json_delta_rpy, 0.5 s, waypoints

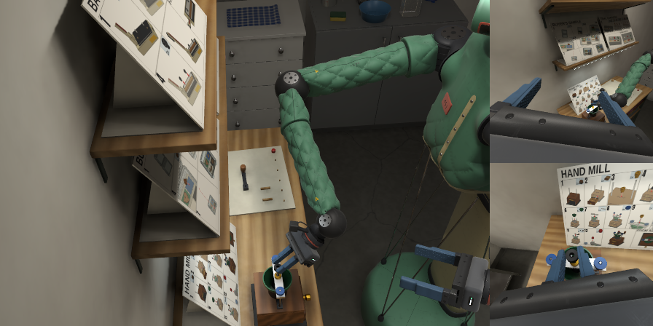R 743 304 247, 76 18 -62, 24 -97 1, 23. L 528 610 683, 82 -55 -16, -57 -74 -35, 110. Base. Camera 862 1073 1495, -4 -70 -72, -99 10 -5

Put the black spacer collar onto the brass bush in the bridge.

{"right": {"position": {"x": -0.3, "y": 0.4, "z": -28.6}, "grip": 0.00}, "left": {"position": {"x": 0.0, "y": 0.0, "z": -0.1}, "rotation": {"roll": -0.1, "pitch": 0.0, "yaw": 0.0}}}
